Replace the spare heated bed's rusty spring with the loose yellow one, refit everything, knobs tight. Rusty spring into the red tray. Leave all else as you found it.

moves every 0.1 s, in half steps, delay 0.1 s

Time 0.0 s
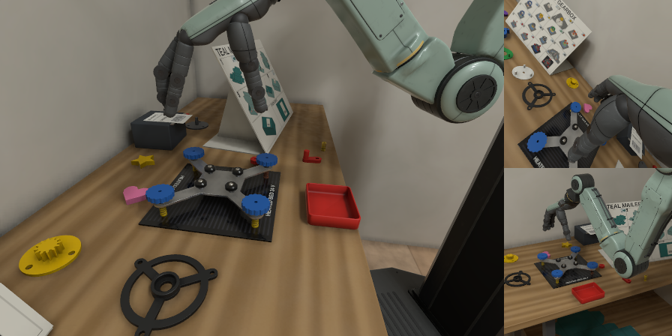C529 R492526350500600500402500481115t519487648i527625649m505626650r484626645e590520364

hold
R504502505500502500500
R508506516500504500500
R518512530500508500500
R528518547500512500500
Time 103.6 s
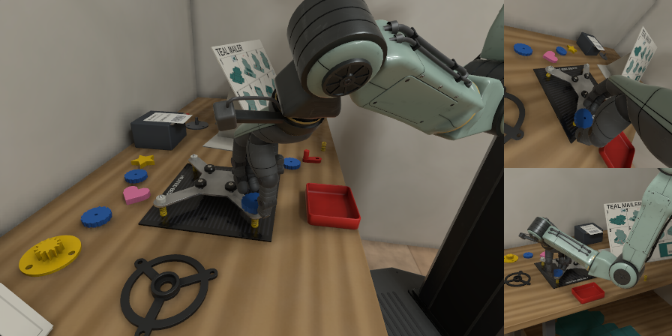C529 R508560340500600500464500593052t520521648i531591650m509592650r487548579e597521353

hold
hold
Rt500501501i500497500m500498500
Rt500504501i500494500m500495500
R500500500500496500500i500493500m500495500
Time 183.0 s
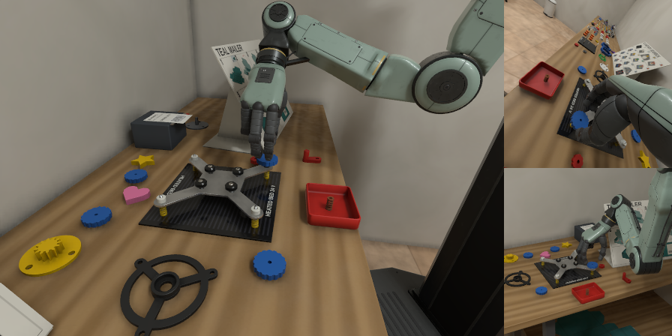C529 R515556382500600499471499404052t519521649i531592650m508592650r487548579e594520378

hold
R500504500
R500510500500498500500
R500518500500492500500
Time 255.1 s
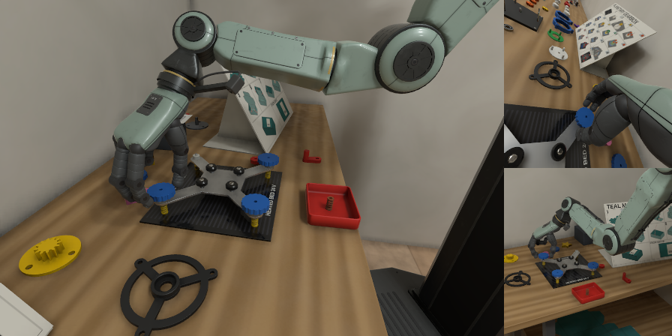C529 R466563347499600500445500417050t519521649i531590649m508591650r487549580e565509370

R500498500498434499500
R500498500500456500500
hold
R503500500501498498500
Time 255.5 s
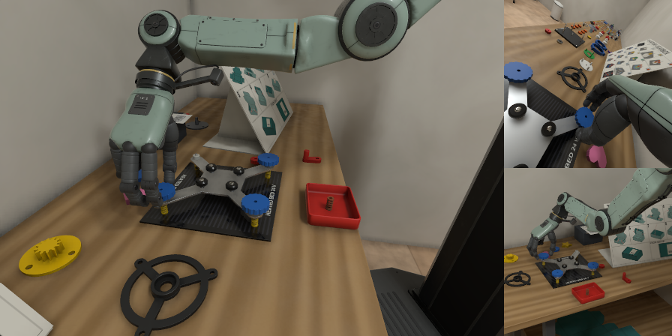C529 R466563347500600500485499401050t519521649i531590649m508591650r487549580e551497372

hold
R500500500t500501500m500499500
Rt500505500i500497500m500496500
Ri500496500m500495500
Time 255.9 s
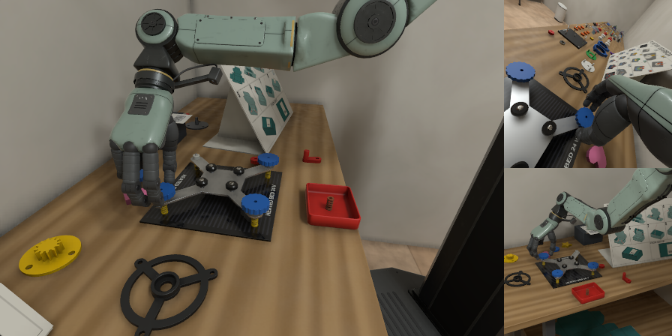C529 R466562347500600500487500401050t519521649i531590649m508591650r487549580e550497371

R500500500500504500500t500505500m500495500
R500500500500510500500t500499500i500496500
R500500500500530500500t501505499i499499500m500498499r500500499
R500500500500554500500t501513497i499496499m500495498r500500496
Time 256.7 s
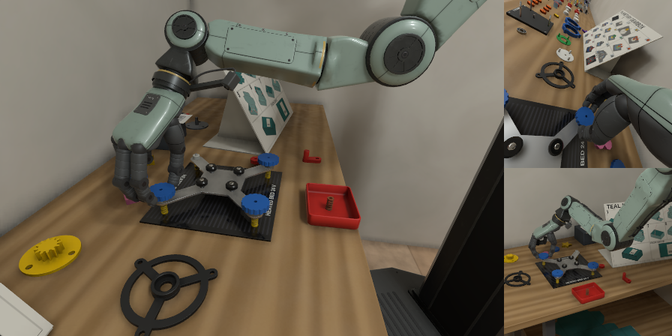C529 R466563347501600500442500419039t517527648i531586650m508586650r487549576e565509370

R498500499500566500500t505518496r500500497
R498500499500564500500t505518496m499491497r500501497
R498500499502562501500t506515497i499494498m499493498r500501497
R498500499502560501500t506513498i499495499r500501497
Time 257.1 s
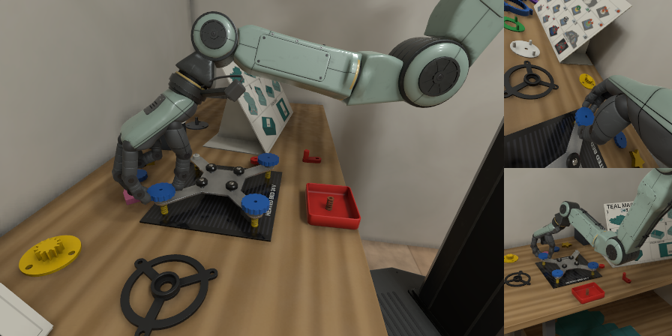C529 R466563347501600499410500457039t517527648i531585650m509585650r487549572e577515366

R498500499502560501500m500494499r500501497
R500500500500562500500
R500500500500562500500t507514497i498495499r500501498
R498500499501562498500t507513498r500501499
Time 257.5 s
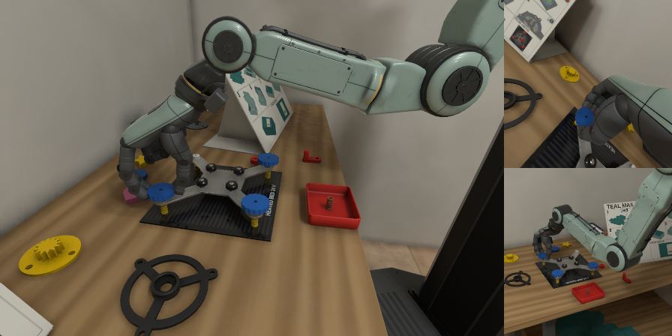C529 R467562347500600500400500495039t517527648i532585650m508585650r487550569e581517362

R498500499503562500500
R498500499502564501500t508512498i499496499m499494498
R498500499500568500500i499496499m499495498
R498500496501570498500t510511498m499497499
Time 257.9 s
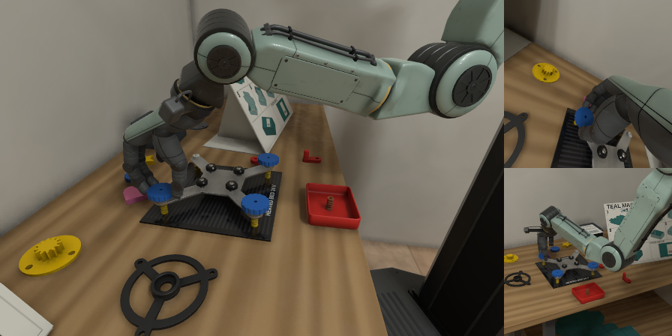C529 R467563348500600500411500546039t515527648i531585650m508584650r487551567e579516357

R496500495501574498500m500498499
R496500495500578500500i499494499
R497500498501578498500t510514498i499493499m500497499
R497500500500574497500t510518496i498492498m500494498
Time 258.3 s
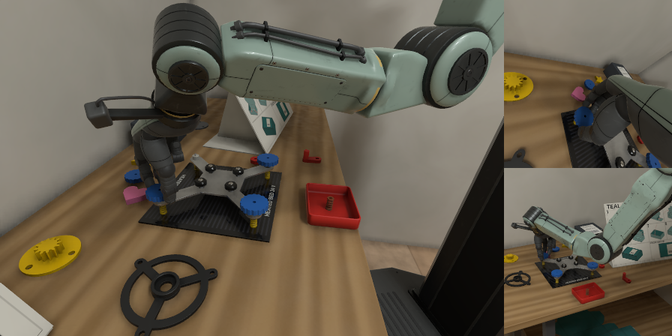C529 R467563347499600500442500581039t516527648i531586650m508583649r487551567e569509350

R497498500500568497500t509520496i498491498m500493498
R499498502500562497500
R499498502501540498500t511519496
hold
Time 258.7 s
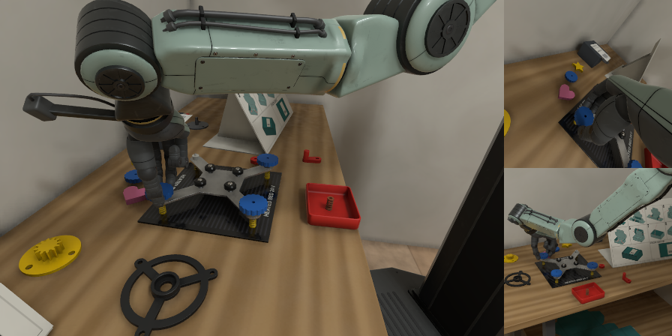C529 R466563347499600500495500600038t517527648i531585650m508584649r487551567e554497344

Rt512518496i498492498
hold
Rt509513498i499494499m499496499
Rt503504500i499498500m500499500
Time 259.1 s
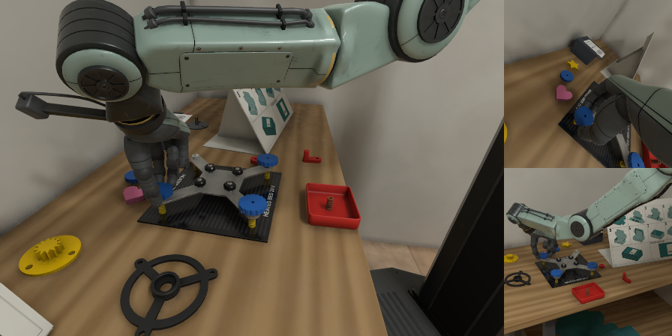C529 R466563347500600500501500600039t517527648i531586650m508584649r487551567e552495343

R500498500498502499500t499500500i499500500m500501500
Rt500499500i499500500
R500500500500502500500i500501500m500501500
Rt501499500m500501500
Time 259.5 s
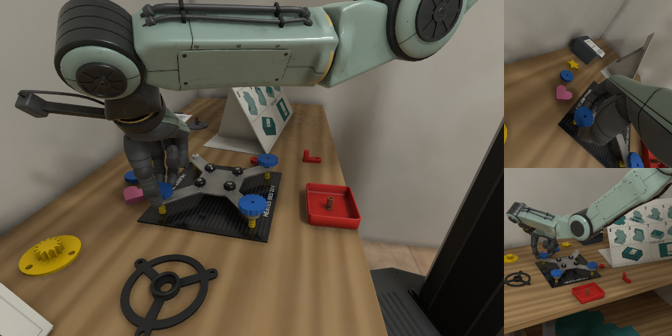C529 R466562347500600500501500600042t516525648i531587650m508585649r487551567e551495343

R501498498500500500500t501498500i500503500m500503500
R500492500500494500500t502493500i500507500m500507500r500499503
R500486503500486500500t502493500i500508500m500508500r500497507
R498476506500474500500t502495500i500505500r500497508
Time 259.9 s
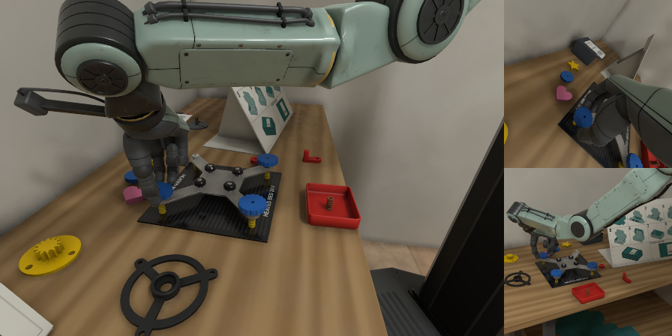C529 R466561347500600500498500600051t517521648i531592650m508590649r487551569e552495343

R492468511500464500500i500501500r500498507
R481468523500452500500m500501500r500500506
R469472537500442500500t501500500
R457484553500436500500
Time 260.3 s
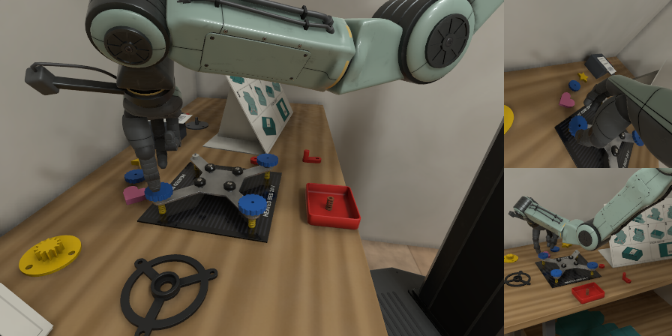C529 R464555350500600500473500596058t519518648i531595650m508594649r487548577e558502347

R448492563500434500500
R445498567499434502500
R446500565499436502500
R452504561500440503500
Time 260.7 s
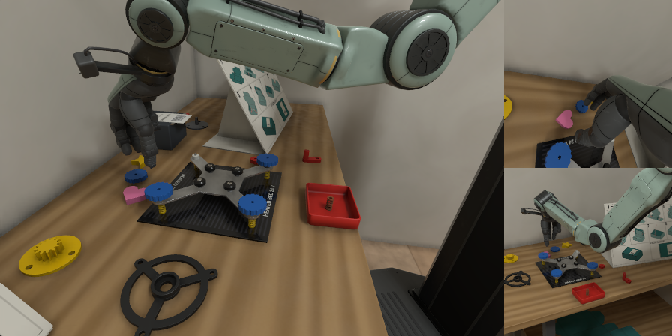C529 R452553364501600500426501567058t519518648i531595650m508594649r487548579e561506357

R455508554499442504500
R463518545499446502500
R472526536499452502500
R481532523499462502500
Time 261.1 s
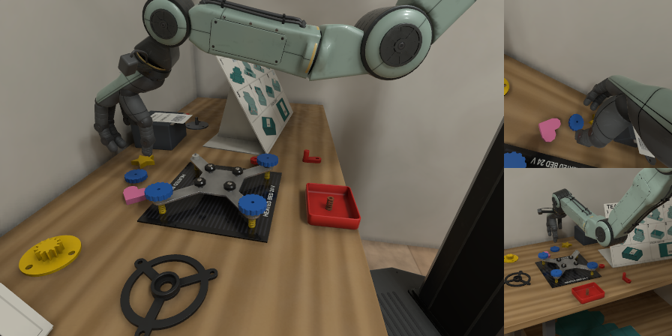C529 R443556375501600501405501530058t519518648i531595650m508594649r487548579e559504367

R491536509499474502500
R499532502499486502500
R500522500
R500512500
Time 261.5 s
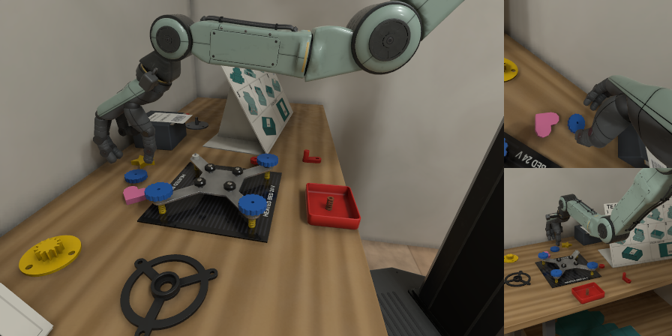C529 R441562377500600501401500513058t519518648i531595650m508594649r487548579e557503371

hold
hold
R500500500
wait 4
R500506500
R503514500
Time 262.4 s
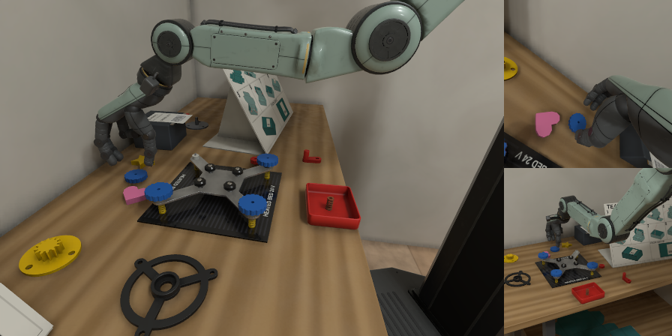C529 R441564377500600500401500514058t519518648i531595650m508594649r487548579e557503371

R503522500
R500528500
R500528500
R500526500
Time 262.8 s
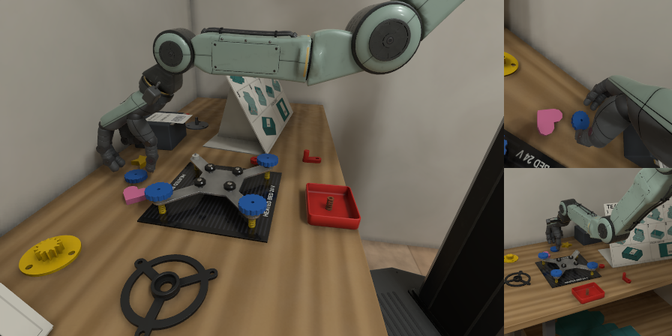C529 R441568377500600500401500514058t519518648i531595650m508594649r487548579e557503371

R500520500
R500512500
hold
R500502500
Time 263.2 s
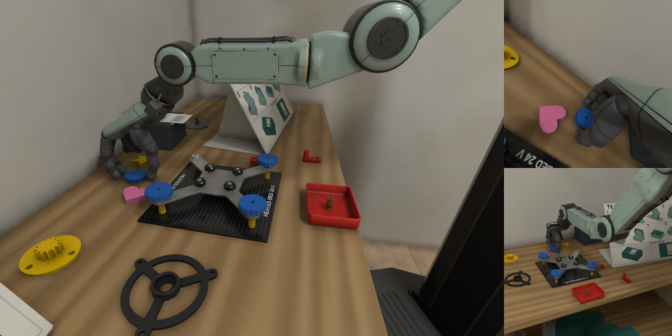C529 R441573377500600500401500514058t519518648i531595650m508594649r487548579e556502371

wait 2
Rt500503500i500496500m500497500
Rt500505500i500495500m500496500
Rm500496500
Rt500504500i500495500m500496500
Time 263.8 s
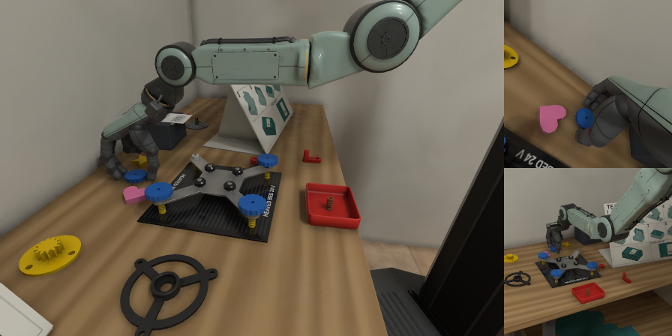C529 R441573377500600500401500514055t519519648i531593650m508593649r487548579e556502371

Rt500504500i500495500m500496500
Rt500504500i500495500m500496500
Rt500504500i500495500m500496500
Rt500504500i500495500m500496500
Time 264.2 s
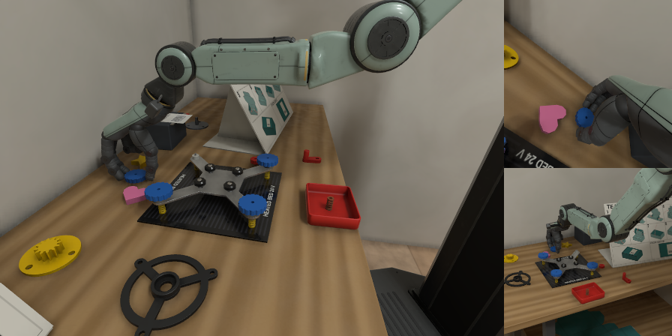C529 R441573377500600500401500514045t519523649i531587650m508587649r487548579e556502371

Rt500499500i500495500m500496500
Rt500504500i499498500m500499500
Rt501512498i499496499m500497499r500500497
Rt502520496i499493498m500494498r500500496
R500498500t502521496i499492498m500493498
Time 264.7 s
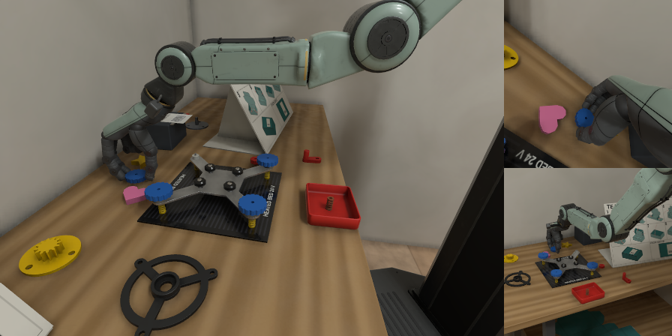C529 R441573377500600500401500514041t519524649i531583650m508584650r487548579e556502371

R500490500500498500500t502520496i499489498m500490497r500500497
R500476500r500500497
R500462500500496500500r500500497
R500450500r500501497
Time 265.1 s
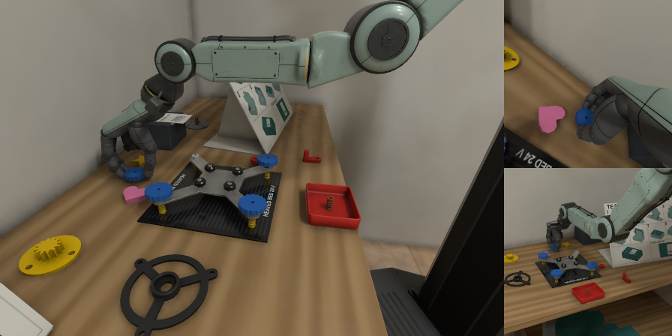C529 R441570377500600500401500513039t519526648i531583650m508584650r487549574e557503371

R502442501498494499500r500501497
R509442504498494499500
R521446508500494500500r500501497
R541458512500492500500
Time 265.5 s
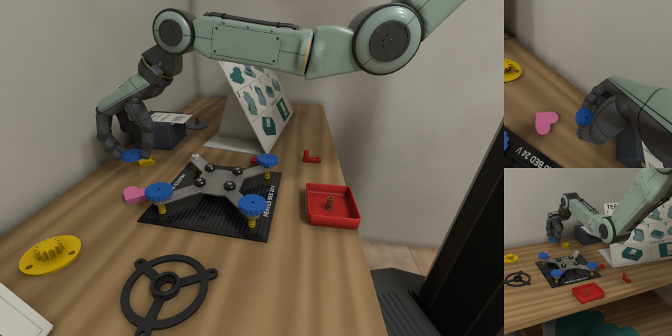C529 R442558378500600500400500509039t519526649i531583650m508584650r487550570e558504372

R558468519501492498500
R575480526500494497500r500502499
R587488533498494499500
R587494530498494499500
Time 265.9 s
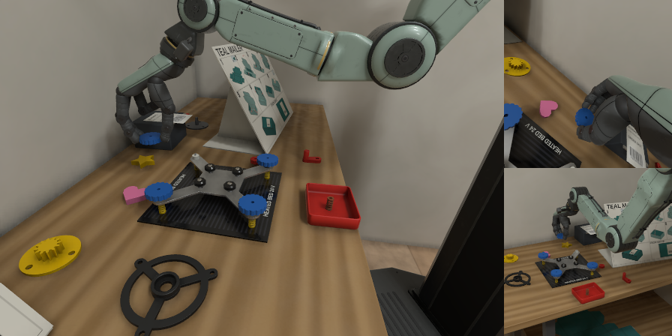C529 R454551382500600500400500504039t519526649i531583650m508584650r487551568e568510373

R577498526500494497500
R559498520
R540500513500496497500
R523500509
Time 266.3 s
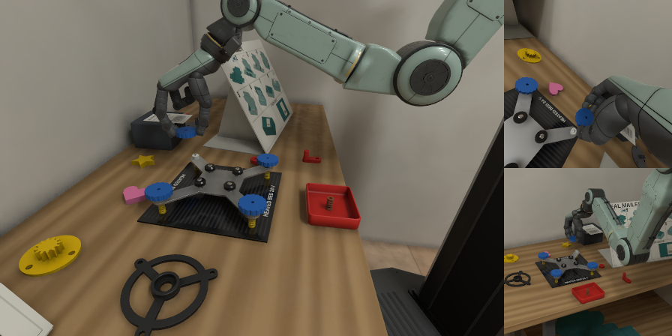C529 R470549388499600500400499500039t519526649i531583650m508584650r487552568e581517375

hold
R502500501500500500500
hold
hold
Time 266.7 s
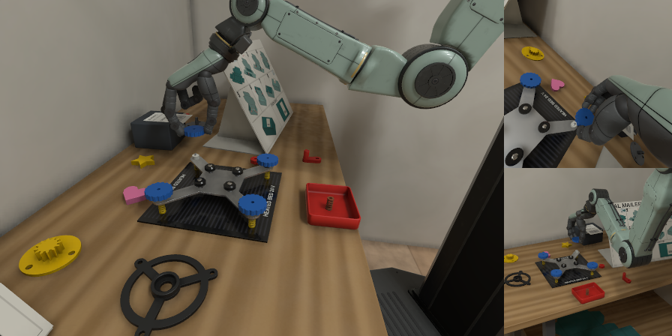C529 R473549389500600500400500498039t519526649i531583650m508584650r487552568e583517375

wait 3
R500510500
R499522502500498500500
R499534502500496500500
R497542500500496500500
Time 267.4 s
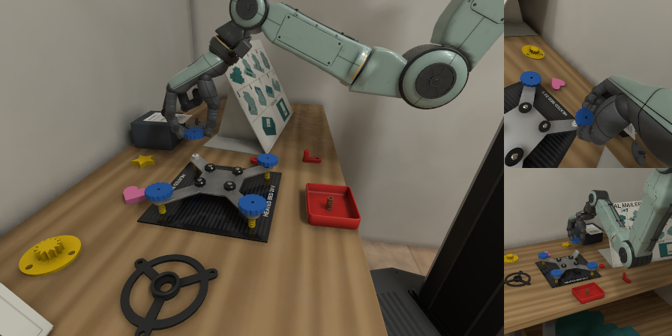C529 R473551389500600500400500498039t519526649i531583650m508584650r487552568e584518375

R497538500
R500528500500498500500
R501520498
R500514500
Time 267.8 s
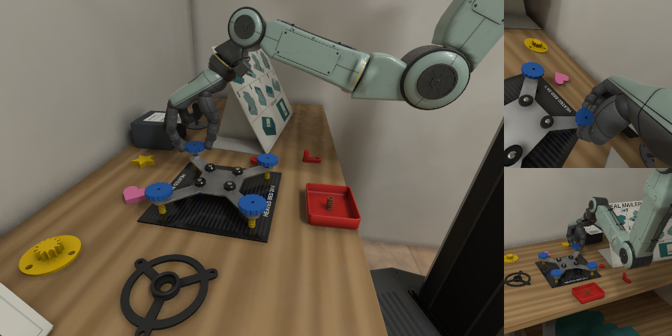C529 R473560389500600500400500495039t519526649i531583650m508584650r487552568e585518375

R500510500
R500506500502502501500
R500504500502512501500
R499504502500524500500
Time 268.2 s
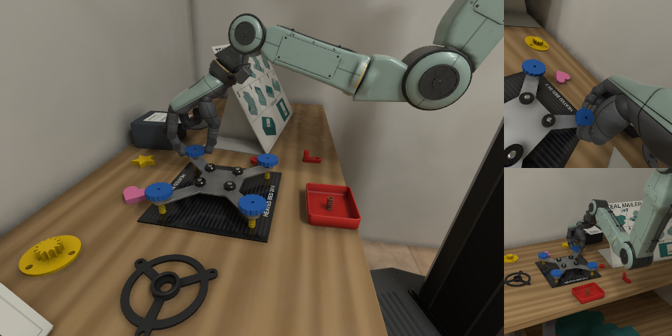C529 R473562389500600500400500496039t519526649i531583650m508584650r487552568e585518375

R499504502498540499500
R500504500500554500500
R502504501501560498500
R502504501501560498500
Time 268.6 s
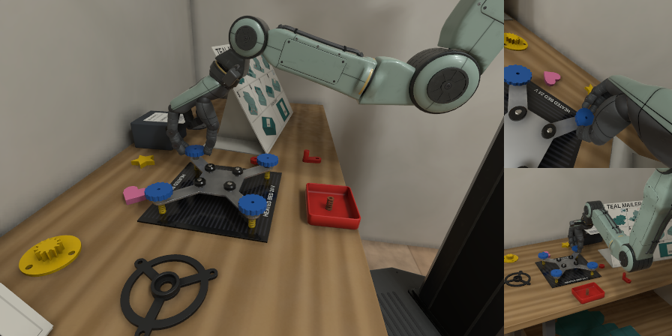C529 R473562389499600499403500524039t520525649i531583650m509584649r487552568e587519372

R500504500501562498500
R500504500501564498500
R502504501501566498500
R502504501501568498500
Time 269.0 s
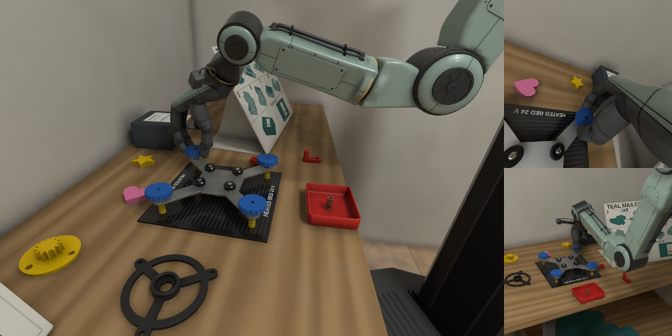C529 R473562389500600499424500565039t519525649i531583650m509584649r487552568e584518368

R500504500501570498500
R500504500501574498500
R503504500501578498500
R501504498501578498500
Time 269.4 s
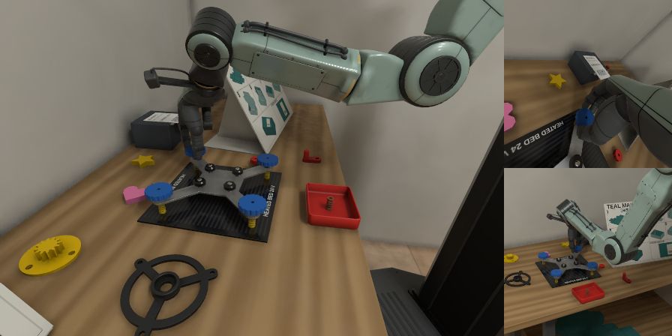C529 R473562389499600500467500594039t519525649i531583650m508584649r487552568e573513364

R500504500500576497500
R501504498500576497500
R501500498500564497500
R501496498500544500500
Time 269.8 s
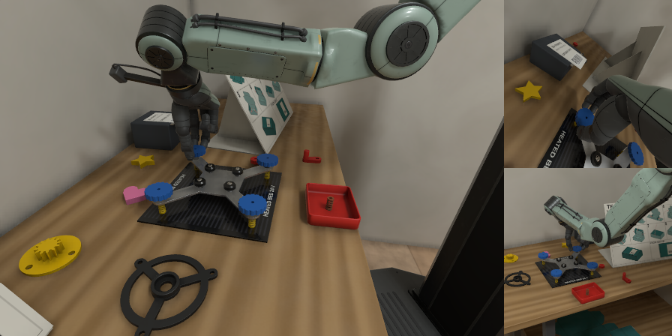C529 R473562389499600500524500597039t519526649i531583650m508584650r487552568e556502363

R503494500500526500500t504520496i498490497m499491497
hold
hold
R500496500
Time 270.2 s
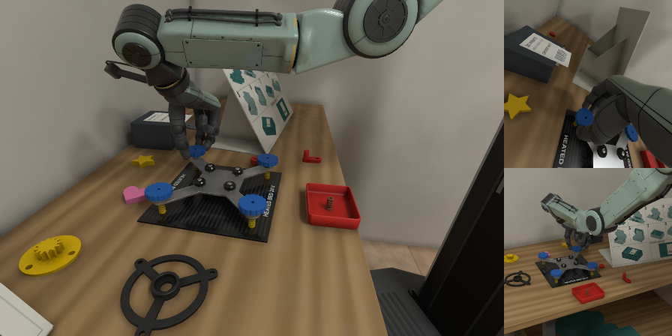C529 R473561389500600500545500589039t521525649i531583650m508584649r487552568e549496363

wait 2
Rt500510498i499494499m500496499
R498498499t501500500i501500500m500499500
R498500499t500499500i500501500m500501500
R498498499500498500500
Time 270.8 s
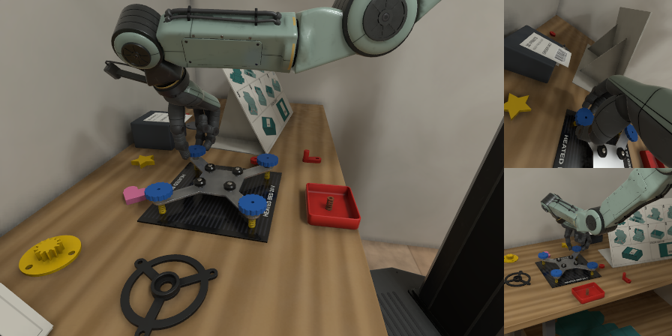C529 R473561389500600500545500589041t521524649i531585650m508585650r487552568e549496363

R500488500498478499500t500499500i499501500m500501500
R500478500498456499500i500501500
R501476498499446494500t500495500i500505500m500505500r500500501
R505482496494440484500t499497500i500506500r500498505
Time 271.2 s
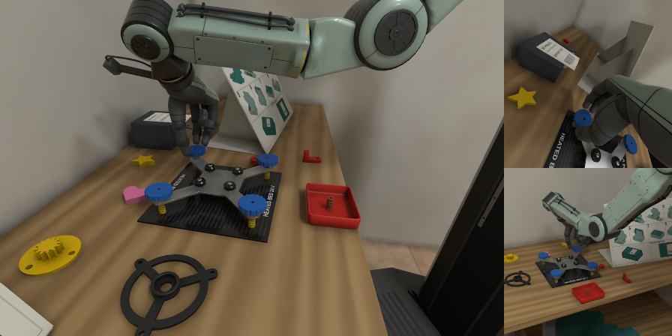C529 R473558389501600499525500597044t521523649i531586650m508586650r487552568e554500363

R503490495491436471500r500499506
R502494494490436466500r500499506
R503494492489436463500t499500500r500499506
R505494493488438465500r500498505
